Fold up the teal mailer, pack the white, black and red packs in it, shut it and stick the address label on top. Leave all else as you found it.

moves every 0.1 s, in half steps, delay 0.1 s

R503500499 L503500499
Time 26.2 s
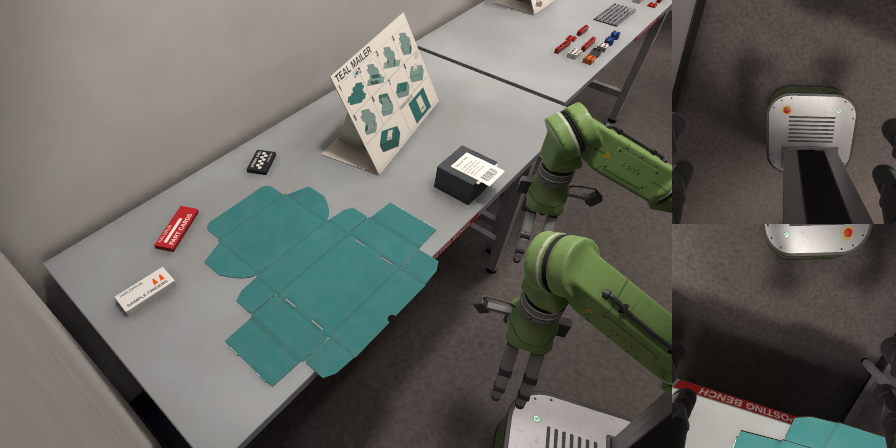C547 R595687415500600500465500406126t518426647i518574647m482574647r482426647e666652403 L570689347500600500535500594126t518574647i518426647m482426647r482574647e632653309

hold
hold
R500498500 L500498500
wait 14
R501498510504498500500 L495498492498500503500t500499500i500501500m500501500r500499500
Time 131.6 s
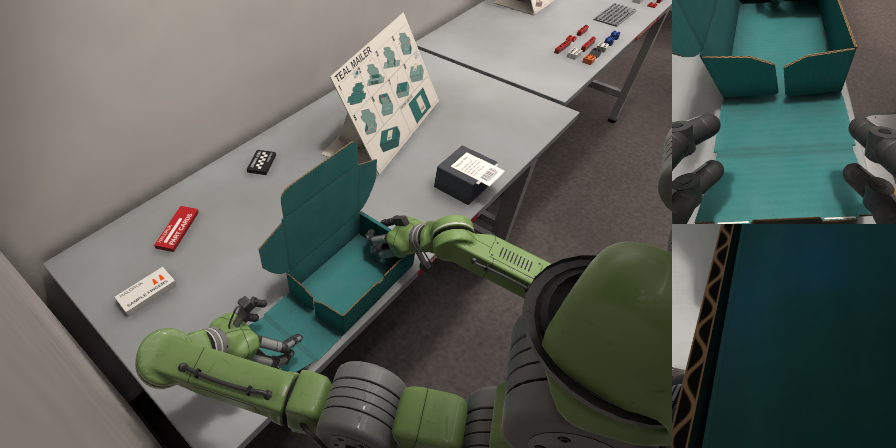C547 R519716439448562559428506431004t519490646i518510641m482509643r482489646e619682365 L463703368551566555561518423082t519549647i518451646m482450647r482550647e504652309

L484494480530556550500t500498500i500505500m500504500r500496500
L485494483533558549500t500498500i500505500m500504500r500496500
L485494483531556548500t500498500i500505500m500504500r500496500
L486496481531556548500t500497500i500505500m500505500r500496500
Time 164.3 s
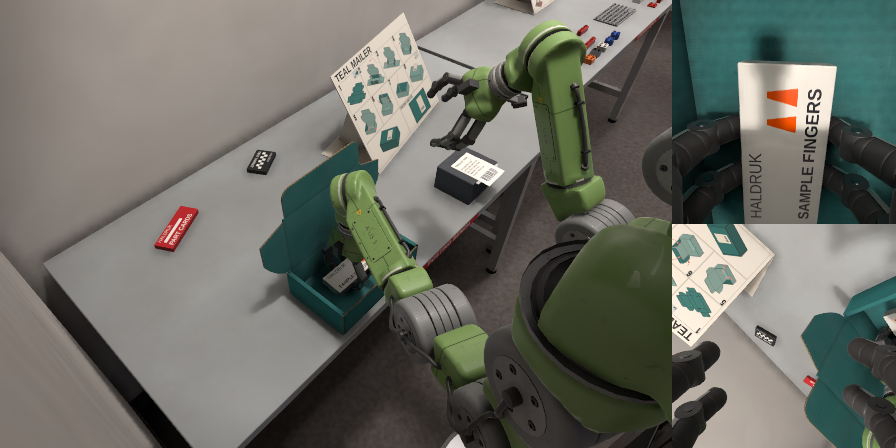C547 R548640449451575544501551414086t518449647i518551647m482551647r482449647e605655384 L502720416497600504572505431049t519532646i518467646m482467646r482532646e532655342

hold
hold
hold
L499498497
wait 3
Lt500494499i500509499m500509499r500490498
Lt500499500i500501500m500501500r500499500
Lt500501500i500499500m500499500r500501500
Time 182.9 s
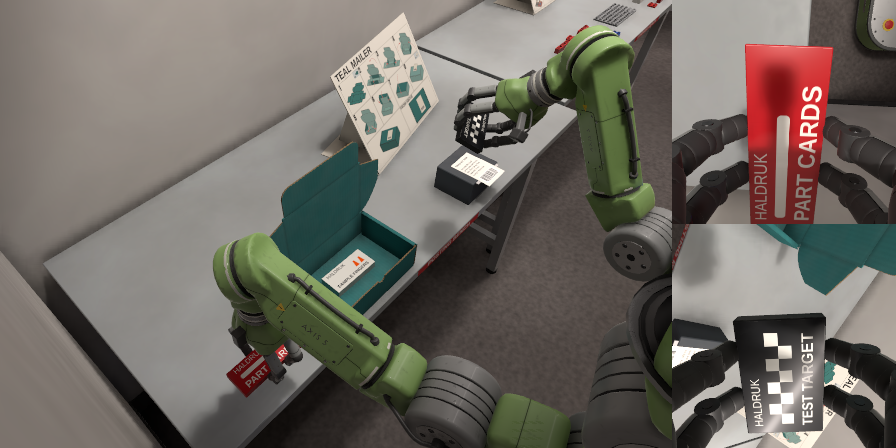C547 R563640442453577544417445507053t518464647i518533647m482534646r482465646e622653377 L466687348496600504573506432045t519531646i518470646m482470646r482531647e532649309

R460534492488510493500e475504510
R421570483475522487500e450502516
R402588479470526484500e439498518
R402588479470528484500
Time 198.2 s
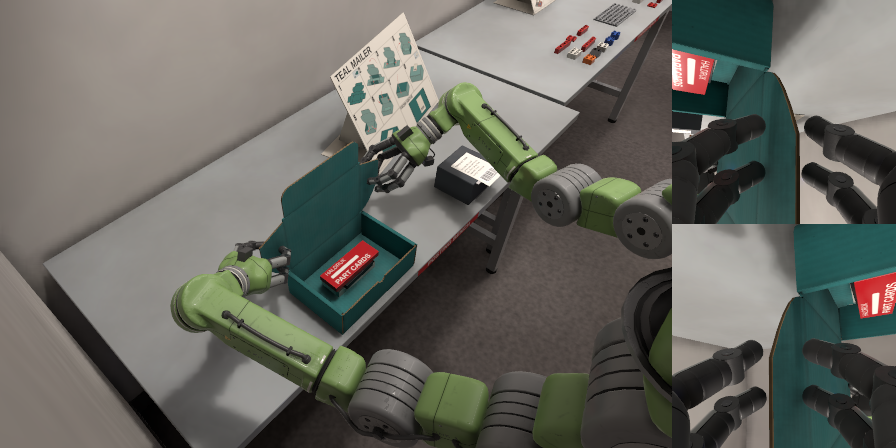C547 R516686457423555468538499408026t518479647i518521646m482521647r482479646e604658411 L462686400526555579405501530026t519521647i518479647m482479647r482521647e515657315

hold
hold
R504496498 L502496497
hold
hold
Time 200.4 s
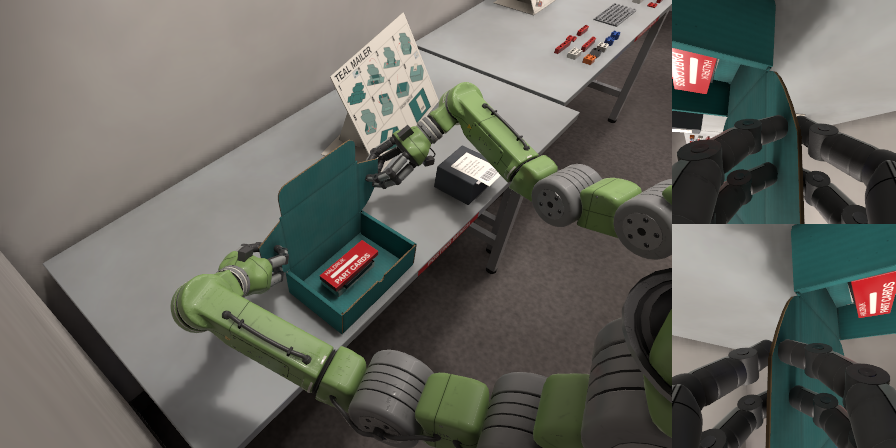C547 R516686457423555467538499408000t518489646i518503645m482510646r482495646e604658411 L462686400526555579405501531000t519510646i518495646m482489645r482505645e515657315

Ri500487493
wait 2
R516500482502522504500 L519500486503480502500
R527502460506542506500 L538502477506458506500
R531500447506552506500 L554500475506448506500
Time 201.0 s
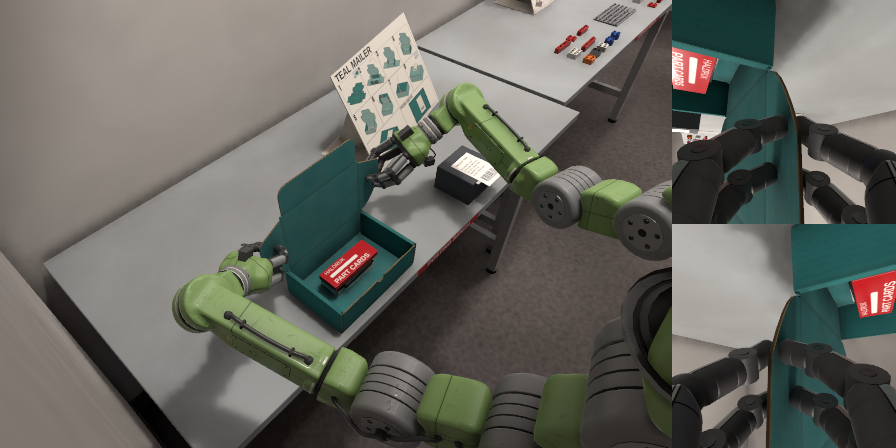C547 R518686455418554480525501403000t518489646i518503645m482510646r482495645e609666402 L465686398513554583401498517000t518511646i518496646m482489645r482504645e525664311

R521500447501556503500 L553500484504446500500
R504500456498556503500 L543500499504446498500
R492502464498556503500m500486494 L534504510504446498500
R489504469500554504500 L530504512504446500500
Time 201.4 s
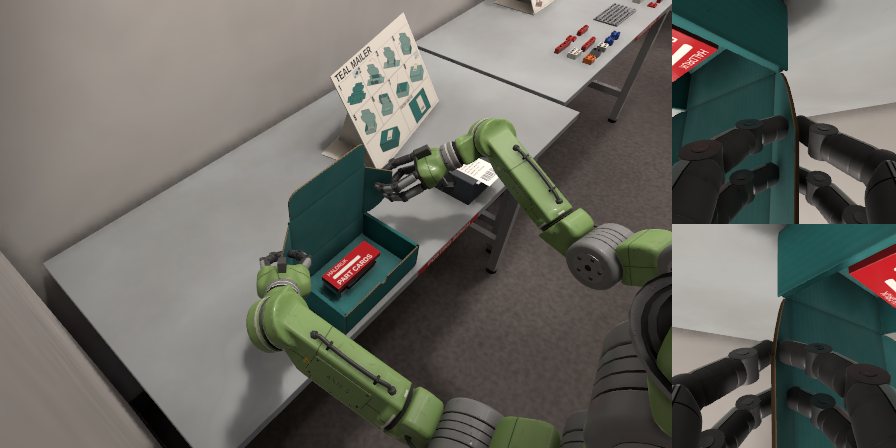C547 R521686447416553514485502401000t519490646i518504645m482507645r482493646e619675380 L473686396481553583402498478000t519510646i518496646m482492645r482506645e547673303

R491502469503554507500 L531504510508446503500m500508496
R495506464505554510500 L535506508511448505500
R497508463508552514500 L536510506514448509500
R499512464511550521500 L535514505520452513500
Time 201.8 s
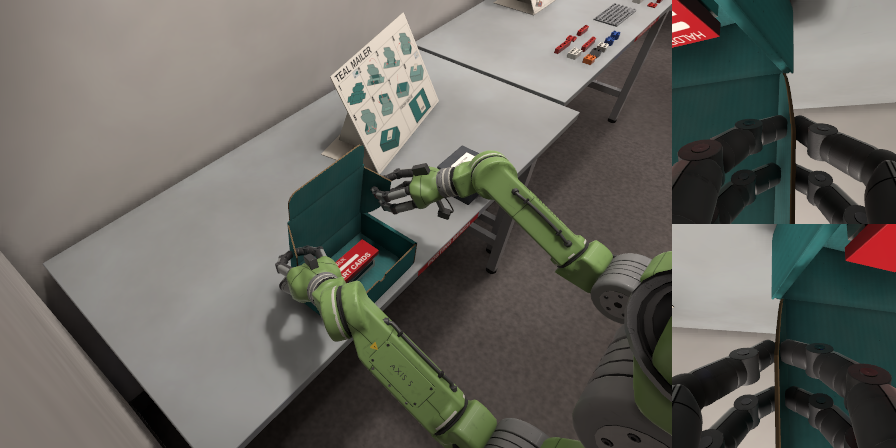C547 R520687442425547546448502414000t519490645i518504646m482506646r482492646e626678368 L477687397449547572418498443000t519510646i518496646m482492645r482506645e560676296

R500516467515546526500 L534518502525458516500
R503522469520534529500 L532522499529468521500
R505524473523522531500 L528526497530478524500r500485493
R508526477523514531500 L525528494529486525500
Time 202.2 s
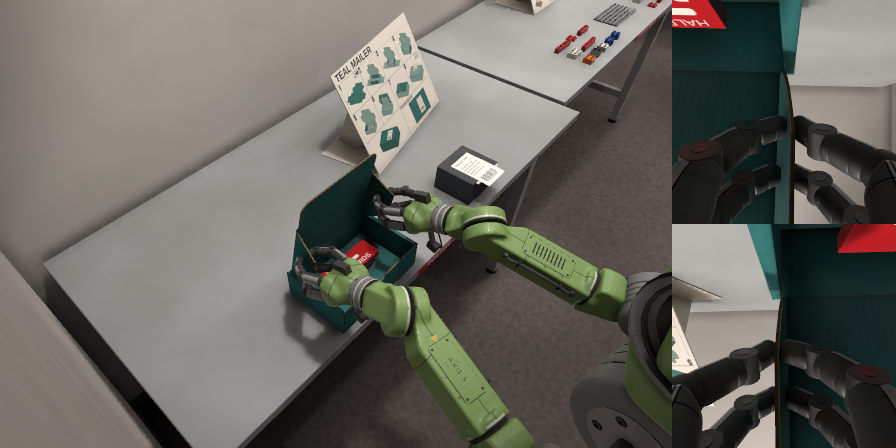C547 R521690438432529568429499429000t519490645i518504646m482506646r482492646e633682362 L482690396429528564433501426000t519510646i518496646m482492645r482506645e566680289

R509526482522506528500 L519528493526494526500
R510526485523500524500t500508497i500485493m500489494 L514528492523500524500
R507524485522498521500 L513526494519502522500
R503516488515498514500 L511518498513502513500
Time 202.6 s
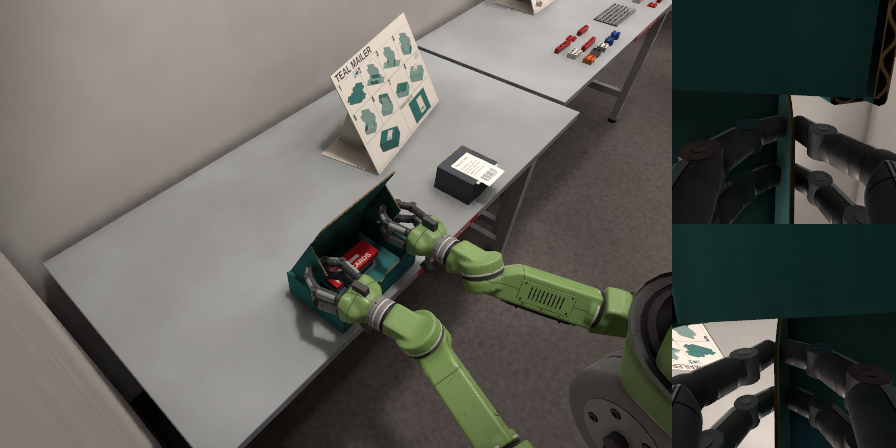C547 R523695435432505573426496432000t519490645i518504646m482506646r482492646e637685361 L485694394423504564436504423000t519509646i518495646m482492644r482506645e568685286

L508508503506502506500
Li500517491r500486494
hold
Rt500505498i500488494m500492496r500513494 Lt500488494i500522487m500512494r500479488
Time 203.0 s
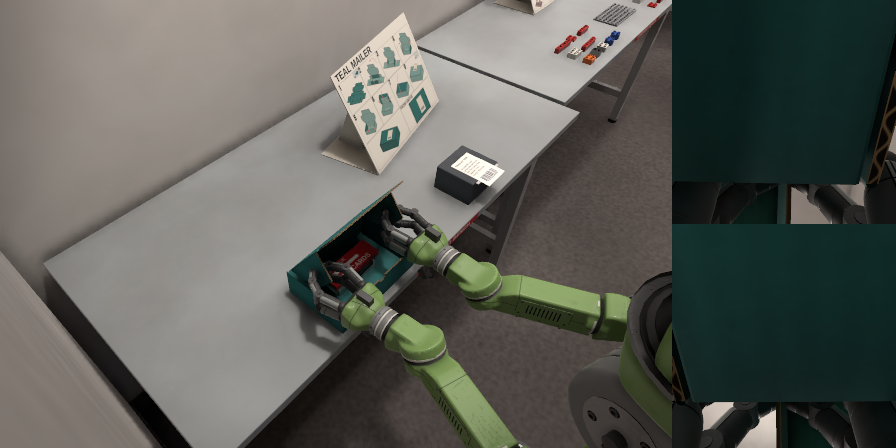C547 R523696434432499573427496432000t519490646i518504646m482506645r482492646e637686361 L486695394423498564436504424000t519509646i518495646m482492644r482507646e568686286

Rt500502499i500496498m500497499r500505498 Lt500478487i500535475m500525484r500466476
Rt500499500i500501500m500501500r500499500 Lt500470480i500544462m500535474r500457464
Rt500499500m500502500
Rt500499500i500502500m500502500r500499500
Rt500498500i500503500m500503500r500499500 Li500544462
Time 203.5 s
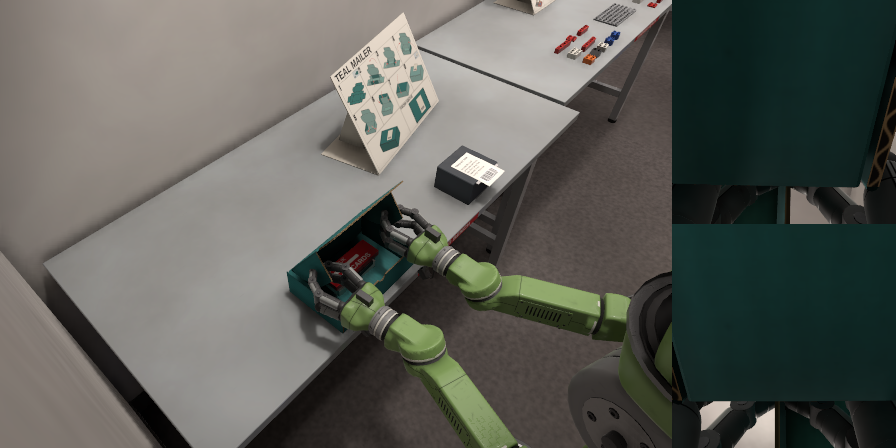C547 R523696434432499573427496432002t519488646i518506646m482507645r482489647e637686361 L485695394424498564436504424000t519508645i518496646m482494643r482506645e568686286

Rt500494500i500508500m500507500r500494499
Rt500487500i500515500m500513501r500488499
Rt500481499i500519500m500518501r500481498
Rt500477499i500520501m500519501r500479499
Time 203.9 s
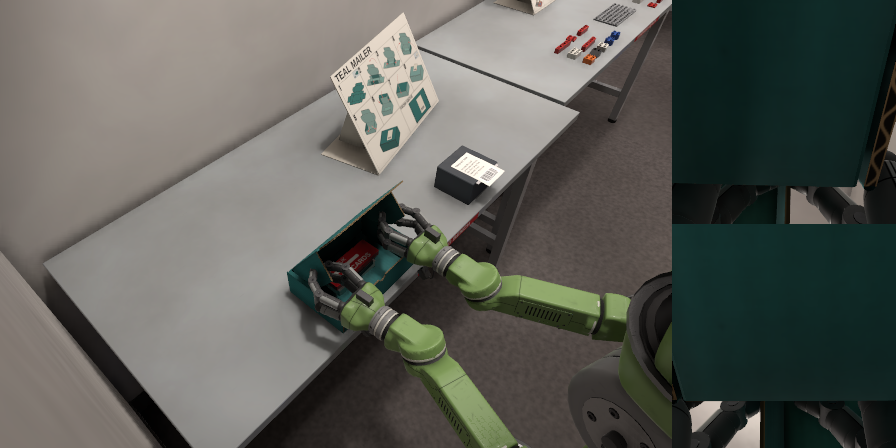C547 R523696434432499573427496432036t519471646i518522646m482522646r482474646e637686361 L486695394424498565435504424000t519508645i518496646m482493643r482505645e568686286

Rt500490500r500488500
Rt500500501i500508500r500496501
R503498499498500499500m500503500
R510496495491504487500
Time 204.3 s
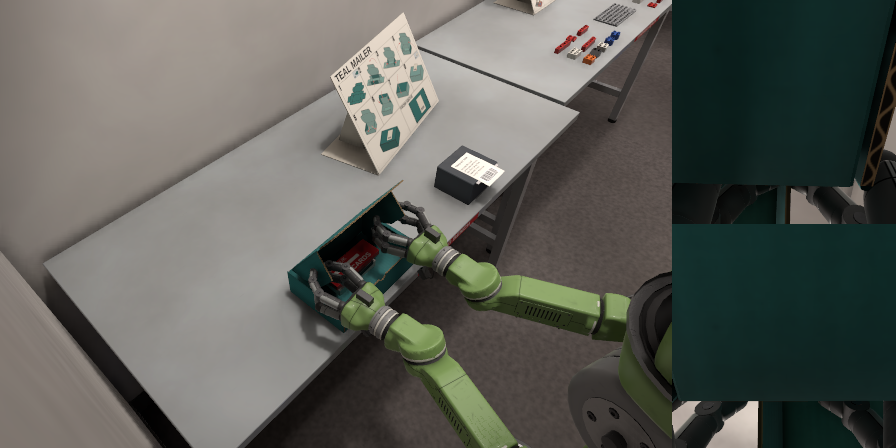C547 R523696434432500573427496432051t519466647i518533647m482532647r482466646e637686361 L486695394424498565435504424000t519508645i518496646m482493643r482505645e568686286

R517494487483504475500m500501500
R518494483477504469500e511476498 Le500502500
R517494480475504468500e503468499 Le500504500
R517496480474504467500e493470503
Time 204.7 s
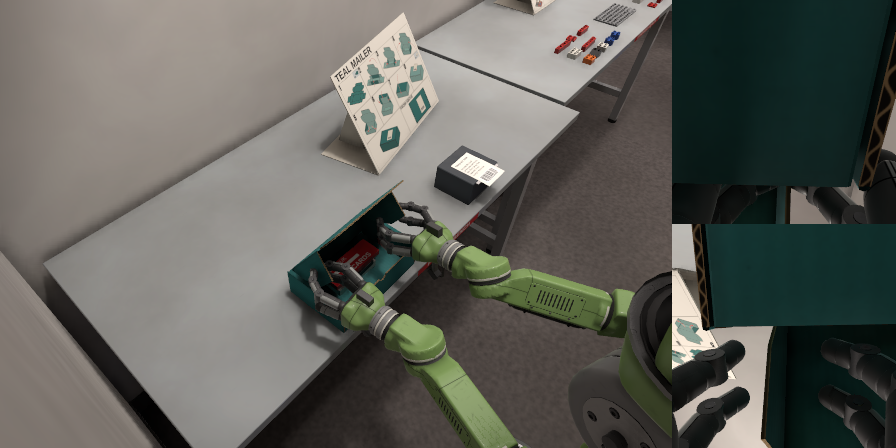C547 R527695431436523574424501435051t519467647i518533646m482533647r482467646e640681360 L486695394424498565435504424000t519508645i518496646m482493643r482505645e568686286

R523496479465506454500e476468508 Le500498500
R529494473453508440500e449456517 Li500544461m500534476e500502500
R540480464459496427500
R556454460482470420500 L501502498
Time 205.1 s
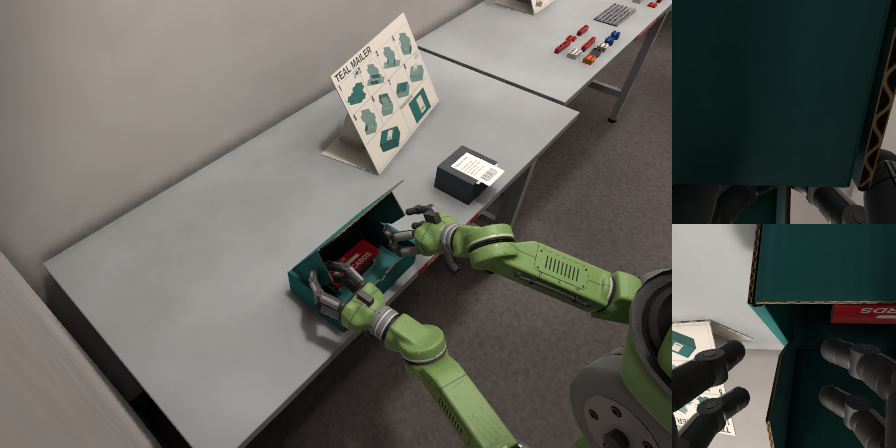C547 R533695425456563564426514434051t519467647i518533646m482533647r482467646e632674363 L486695394424498565435504424000t519508645i518496646m482493643r482505645e568686286

R562432468499448423500
R554420482507442433500
R529408502506444445500
R498398525501452461500
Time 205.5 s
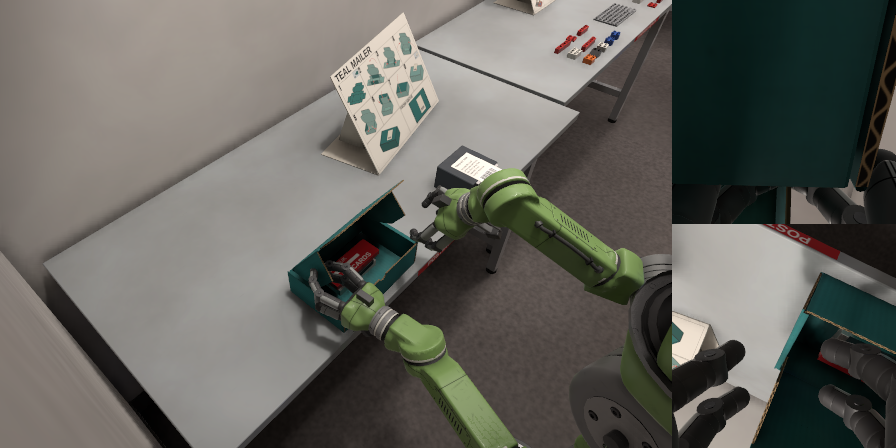C547 R544679420468580551471543414051t519467647i518533646m482533647r482467646e627666365 L486695394424498565435504424000t519508645i518496646m482493644r482505645e568686286

R477392544497460472500
R468388551494462475500
R460396545496460476500
R444412536497456475500
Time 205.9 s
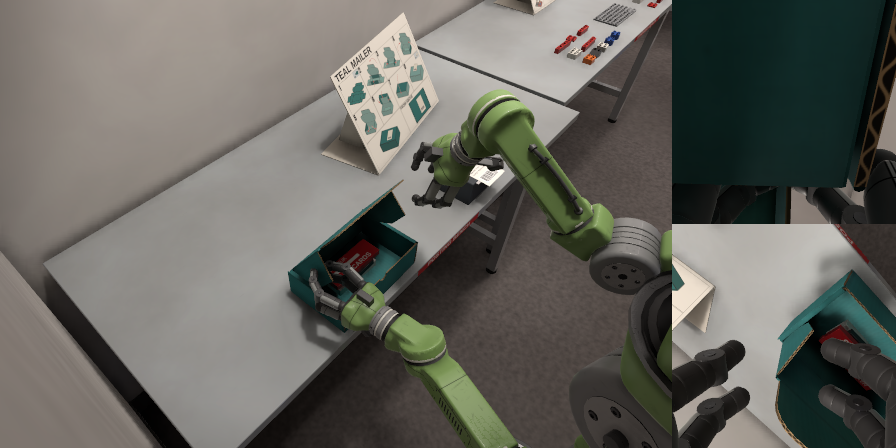C547 R537658429471587539506542410051t519467647i518533646m482533647r482467646e608651376 L486695394424498565435504424000t519508645i518496646m482493643r482505645e568686286

R424436523500452474500
R401464506502446471500
R388488486501446472500
R389504463497456479500
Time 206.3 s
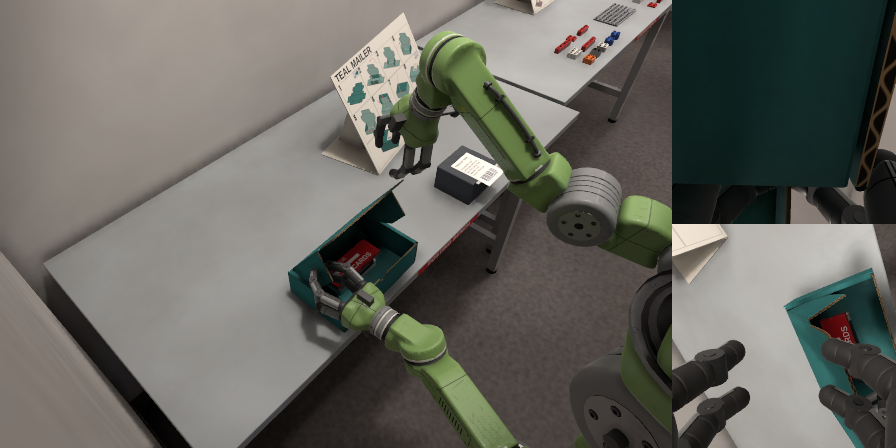C547 R515649430478594528551535421051t519467647i518533646m482533647r482467646e589635385 L486695394424498565435504424000t519508645i518496646m482493643r482505645e568686286

R396514444494466484500
R404520427490474486500
R408524421489480488500
R408526418486482489500
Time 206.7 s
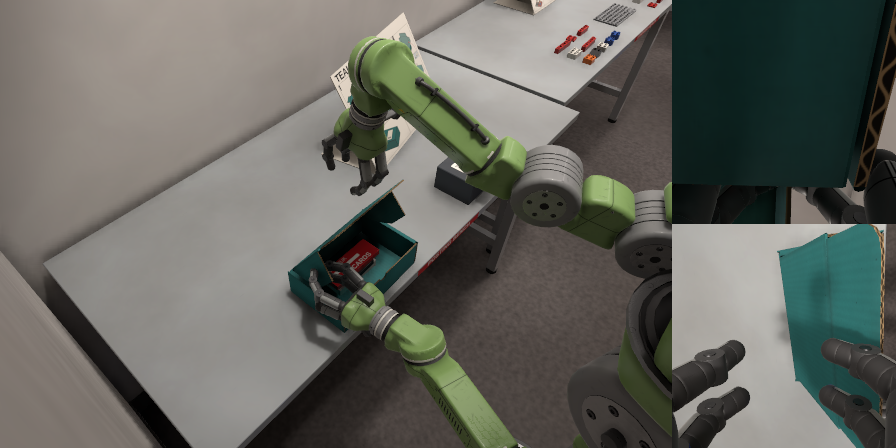C547 R498652418485597518566524429051t519467647i518533646m482533647r482467646e573625383 L486695394424498565435504424000t519508645i518496646m482493644r482505645e568686285

R425522431488486493500
R461512461494492498500
Lt500472482m500534477r500458464
hold
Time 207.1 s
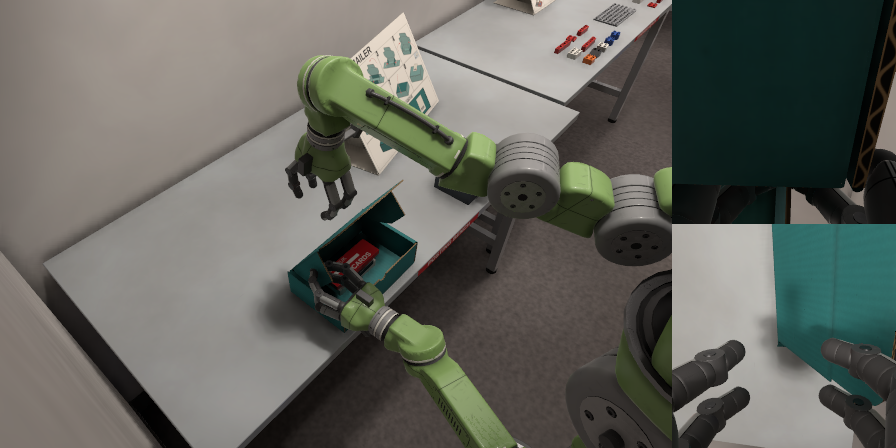C547 R488655409488599512572517433051t519467647i518533646m482533647r482467646e566620381 L486695394424498565435504424000t519508645i518496646m482493644r482505645e568686285

hold
hold
hold
R500504500
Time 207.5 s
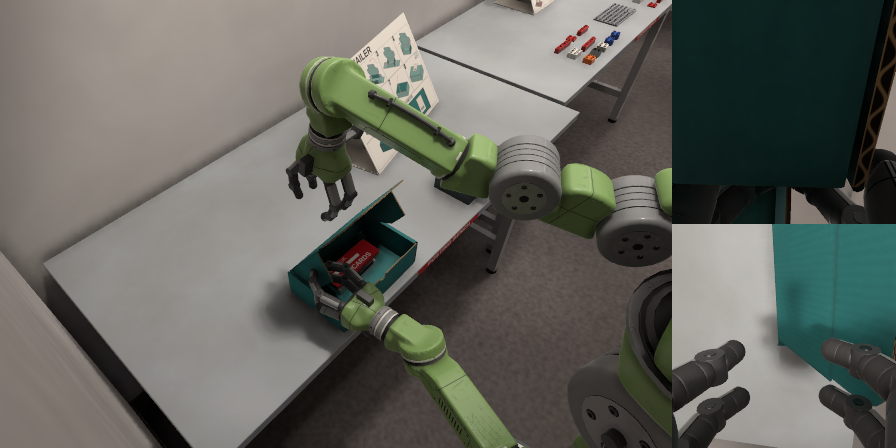C547 R488655409487598512572518433051t519467647i518533646m482533647r482467646e566620381 L486695394424498565435504424000t519508645i518496646m482493644r482505645e568686285

hold
Li500544460
hold
hold
R515518488
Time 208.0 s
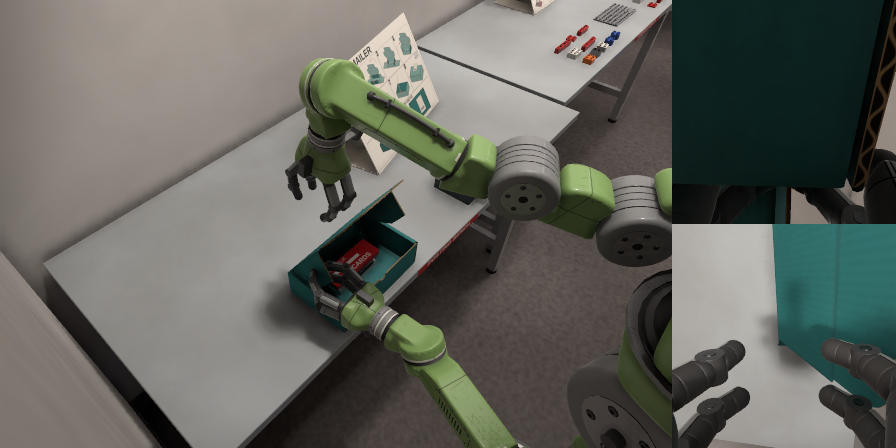C547 R488656409487598512572518433051t519467647i518533646m482533647r482467646e566620381 L486695394424498565435504424000t519508645i518496646m482493644r482505645e568686285

R527536477498500499500
R532540473496500495500
R529532476494500491500
R524532480490500489500
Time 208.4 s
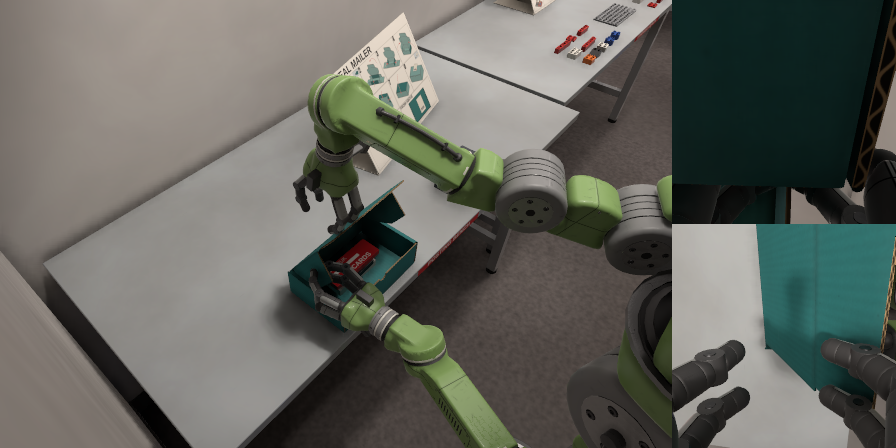C547 R492662405489599510572515433050t519467647i518532646m482533647r482467646e570626379 L486696394424498565435504424000t519508645i518496646m482493644r482505645e568686285

R521536482490500489500
R516538486490500489500
R514546490490500489500i500504501m500503501 Li500545459m500533478r500459466
R508548495491500492500m500504501
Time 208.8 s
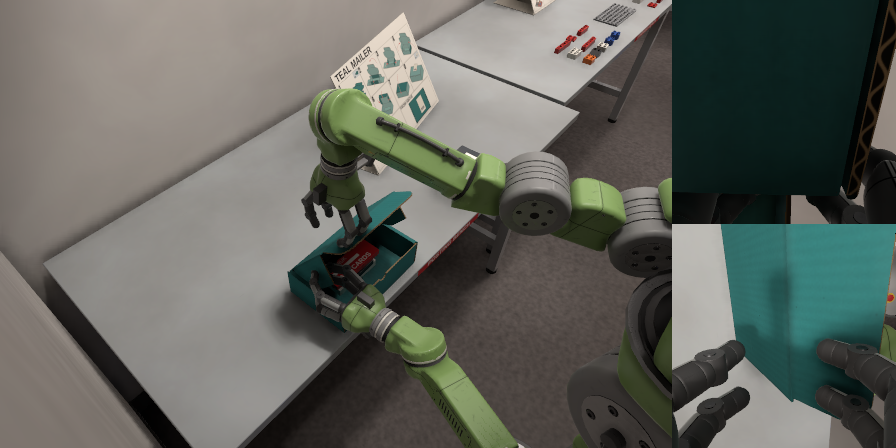C547 R496669401497600503573504432047t519467647i518530645m482530646r482467646e570626380 L486696394424498565435504424000t519508645i518496646m482493643r482505644e568686285

R503552499493500493500i500506502m500505501
R496546507490500486500m500506502
R491540511485500483500i500507502
R491532511498502499500m500503501 Li500544460m500533479r500458464
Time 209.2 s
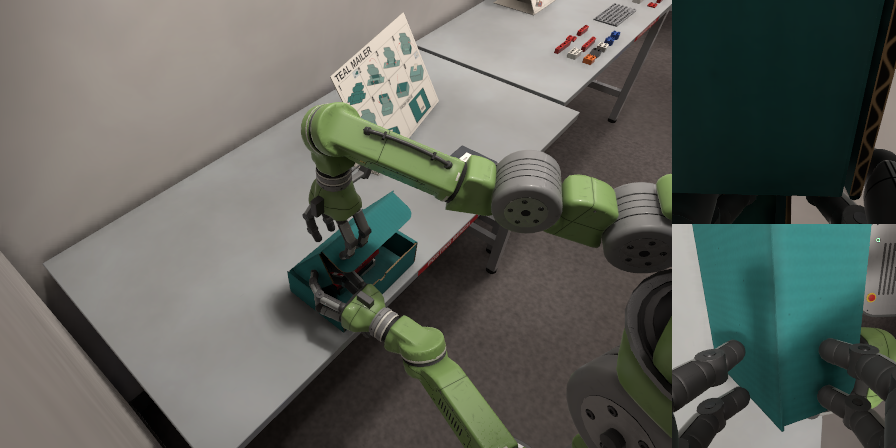C547 R495677401506600495573493432052t519467647i518535647m482535647r482467646e564623383 L486696394424498565435504424000t519508645i518496646m482493643r482505644e568686286

R496530507515500517500i500501500
R503522502515500517500i500499500m500498500
R504510500508500510500i500497500m500497500
Ri500496500m500496500
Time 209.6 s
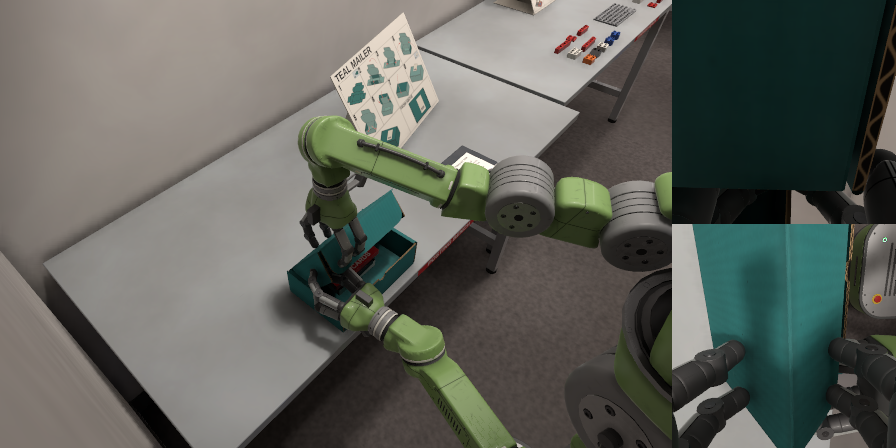C547 R494681403500600500573500432055t519467647i518538647m482538647r482467646e568631381 L486696394424498565435504424000t519508645i518496646m482493644r482505644e568686285

Ri500496500m500495500
Ri500496500m500495500
R502502501t500502500i500499500m500499500r500502500
Rt500503499i500496499m500496499r500503499
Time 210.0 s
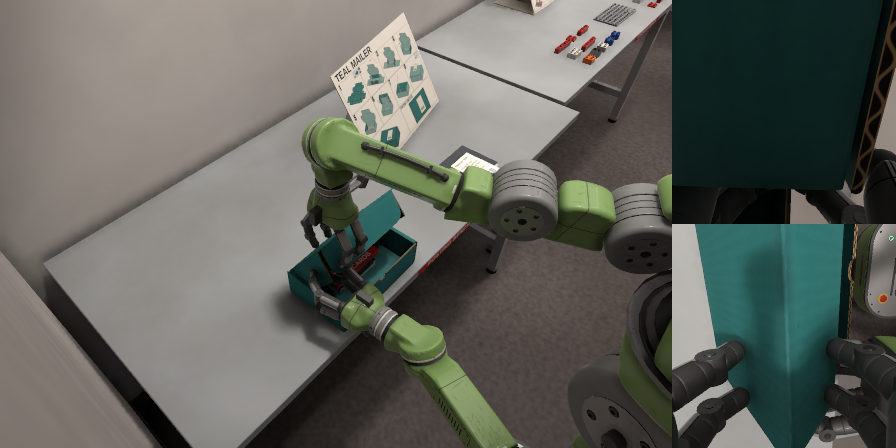C547 R494682403499600501573501432054t519467647i518536647m482536647r482467646e568631381 L485696394424498565435504424000t519508645i518496646m482493644r482505644e568686286

Rt500506498i500491498m500491498r500508498
Rt500505499i500490498m500490498r500508499
Rm500491499
hold
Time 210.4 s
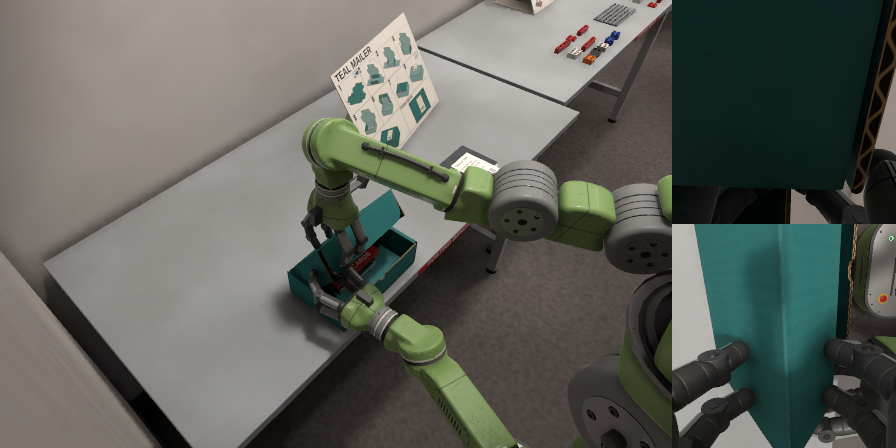C547 R494682403499600501573502432048t519470646i518534646m482534646r482471646e568632381 L485695394424498565435504424000t519508645i518496646m482493644r482505644e568686286

hold
Lt500476485i500540467m500529482r500462470
Lt500489495i500520489m500513494r500482490
Lt500501500i500500501m500500501r500500501
Lt500501500i500499500m500499500r500501500
Lt500501500i500499500m500499500r500501500
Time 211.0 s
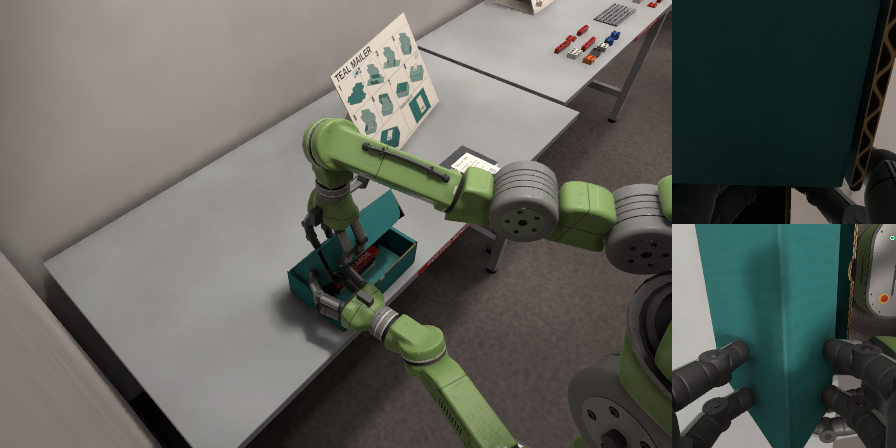C547 R494682403498600501573502432048t519470646i518533646m482534646r482471646e568632381 L486696394424498565435504424000t518510645i518494647m482491645r482507646e568686285

Lt500501499i500499499m500499499r500501499
Lt500503499i500498499m500497499r500502499
Lt500503500i500497499r500503499
Lt500501500m500497500r500502500
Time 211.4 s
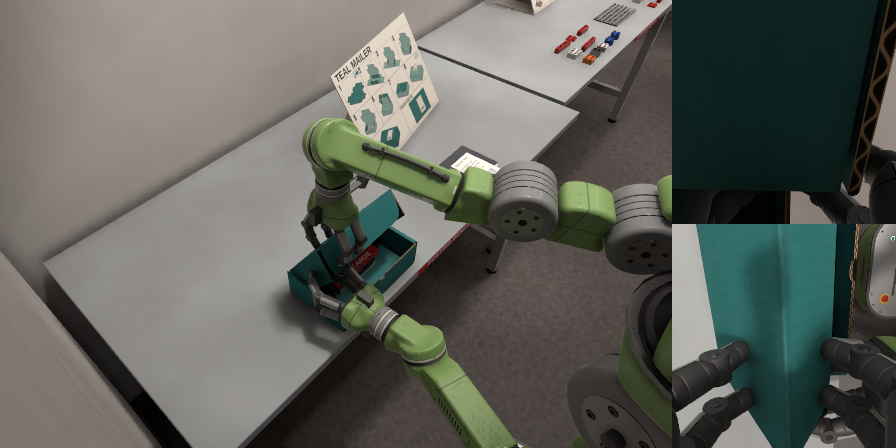C547 R494682403498600501573502432046t519470646i518532646m482532646r482471646e568632381 L486696394424499565435504424005t518513645i518492646m482489644r482509645e568686285

Rt500504499i500495499m500495499 Lt500499500i500499500m500499500r500501500
L503498499
L506498494489498495500
L515496488475498491500
L520496487465498488500
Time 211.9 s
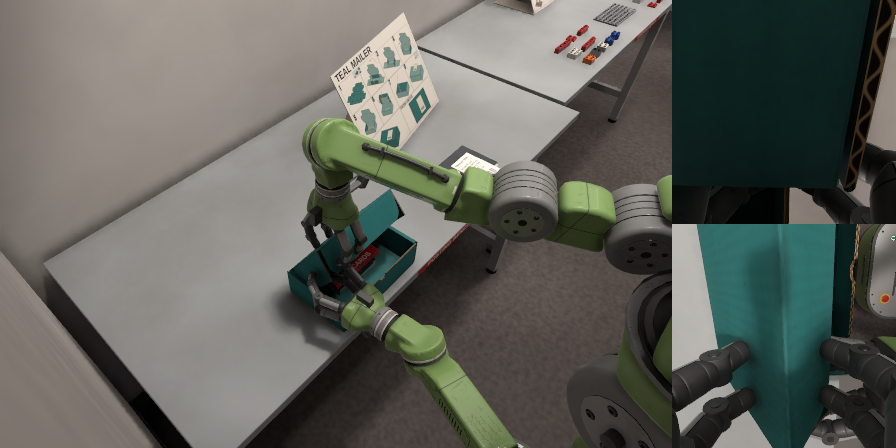C547 R494682403498600501573502432045t519471646i518532646m482532646r482472646e568632381 L486696393423504564436501423005t518512645i518490646m482488644r482510645e569686284

L523496486464498486500
L523498486459498483500m500500501
Ri500496500 L530498479441496477500
Rr500505499 L540496471427494470500m500501500
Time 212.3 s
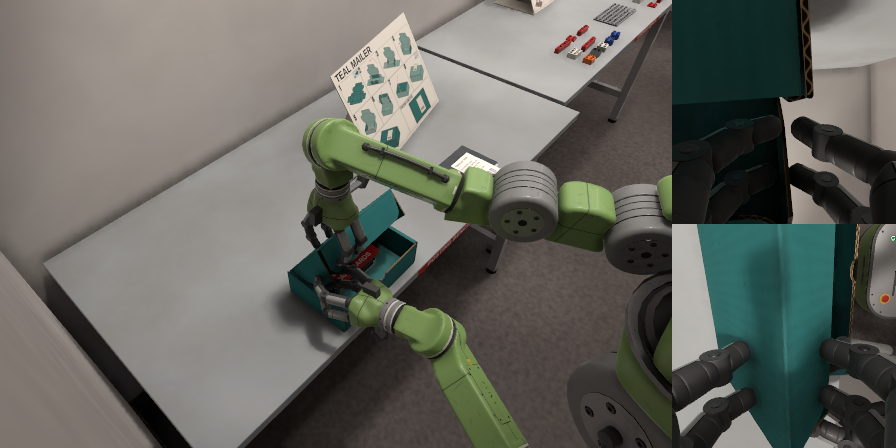C547 R494682403498600501573502432045t519471646i518532646m482532646r482472646e568632381 L490696390424529558437486424005t518512645i518490646m482488644r482511645e568684284

L548482454429496467500m500502500
L548468438440498467500r500498499
L547458426449496468500t500501500i500498500m500500501r500501500
L541456427458496473500t500502501i500494500m500498501r500503501
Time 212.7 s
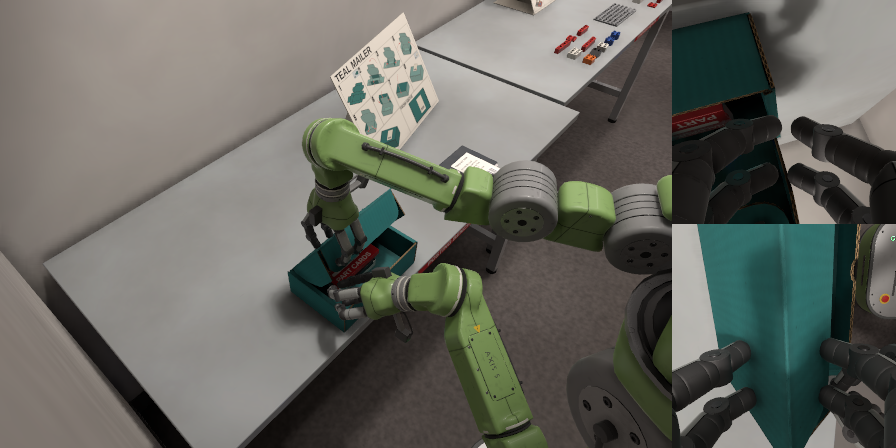C547 R494682403498600501573502432045t519471646i518532646m482532646r482472646e568632381 L500693378434567534433467434005t518512645i518490646m482489645r482511645e565682292

L523470453475496484500t500503501m500496501r500504501
Rt500503500r500504499 L507488481488496493500t500503501r500504501
Lt500502501i500498501m500497501
Lr500502501
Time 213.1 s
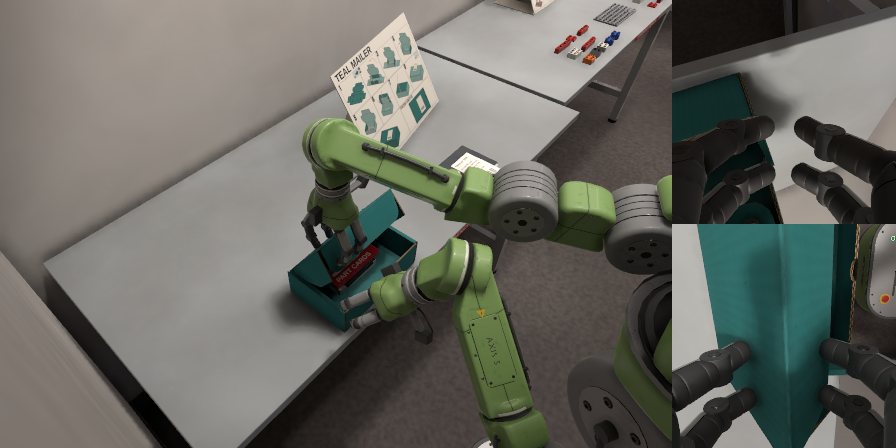C547 R494682403498600501573502432045t519471646i518532646m482532646r482472645e568632381 L504689370441578522430464438014t518515646i518485646m482486646r482515646e564680295

R506504499503500502500i500495499 L489500498498502496500
R518512490515500517500 L444494491490516486500
R530522483528498530500e577602456 L396490484481530474500
R536532477532498535500i500497499e590618451 L369484479477538469500
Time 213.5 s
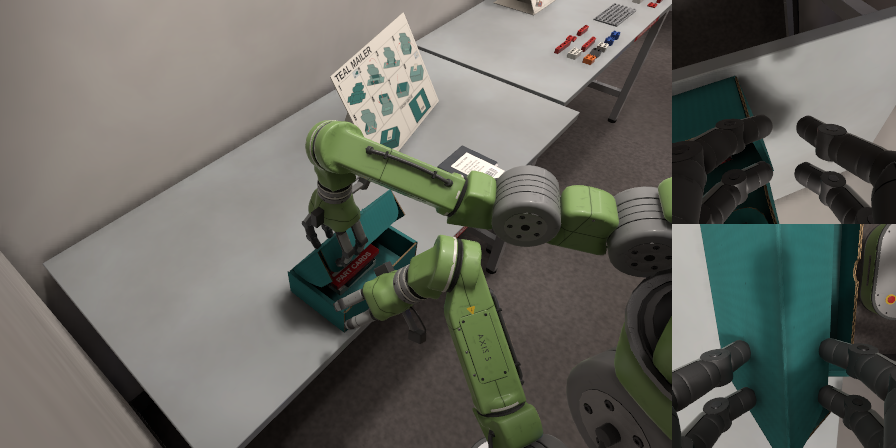C547 R495683402491599508573513432044t519471646i518531646m482531646r482472645e577643376 L497689369448583521424466445015t518516646i518484647m482485646r482516647e559678301

R530534479532500535500 L365482478478542467500
R524540480529500533500t500503499i500498500 L362482479476542466500
R523542482528500530500m500498500 L371484480477538469500
R520542484526500526500 L419488486486524481500
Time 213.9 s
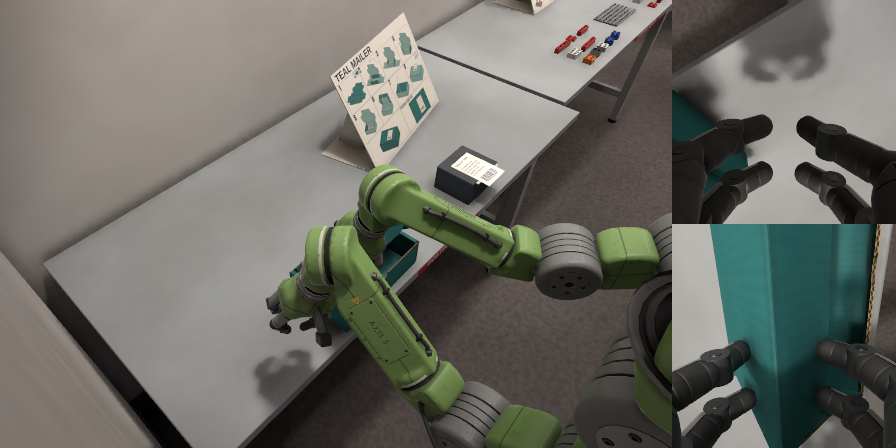C547 R500690398467590529566544439042t519471646i518530646m482530645r482472645e594661368 L469686364476596518405481476015t518516646i518484647m482485646r482516647e532665315

R517540487524500525500 L471492494
R515534491521500523500
R514528492519500519500
R509518496511500512500 L506498502499500502500
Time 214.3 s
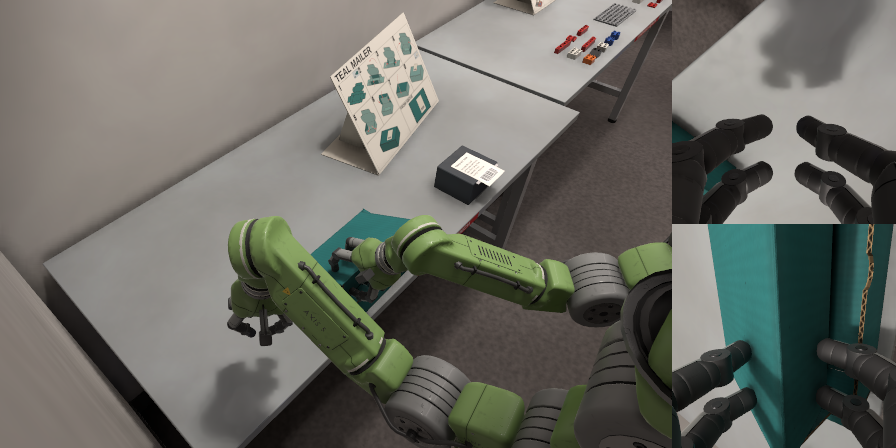C547 R503697396452576544556565448043t519471646i518530646m482530646r482472645e607670364 L462685363483597515403485483015t518516646i518484647m482485646r482516647e528662316

hold
Rr500505499
hold
hold
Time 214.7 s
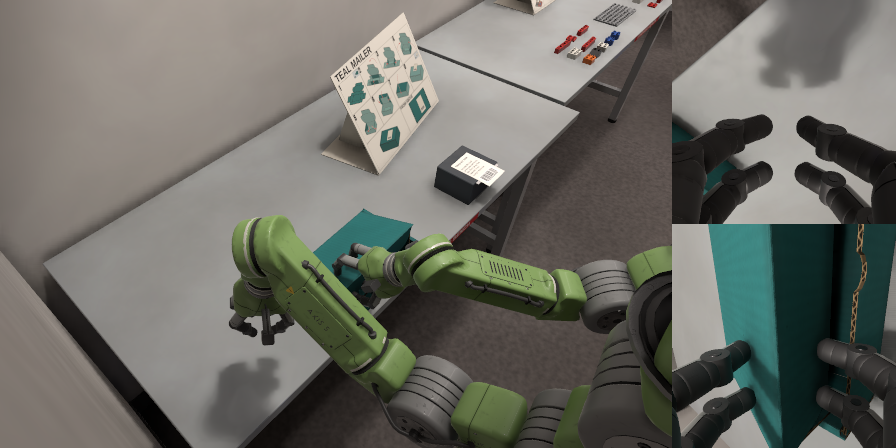C547 R503698396451574545555567450043t519471646i518530646m482530646r482472645e609671364 L462685363483597515402485484015t518516646i518484647m482485646r482516647e528662316

hold
hold
L503500502
hold
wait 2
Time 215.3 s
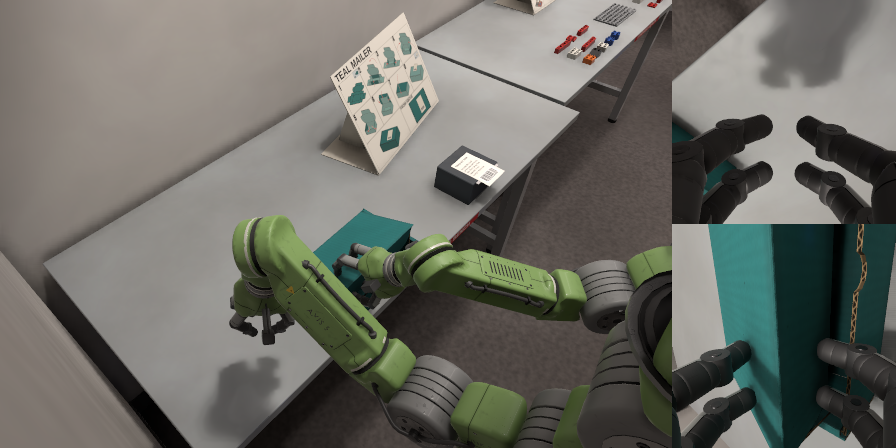C547 R503698396451574545555567450043t519471646i518530646m482530646r482472645e609671364 L462685363482597515403485484015t518516646i518484647m482485646r482516647e528662316

R508498495485500483500t500501500i500499500m500499500r500502500
R514494490469500466500t500501500i500499500m500499500r500501500
R512490489462500459500t500499500i500501500m500501500r500499500
R511494490461500457500 L503498499
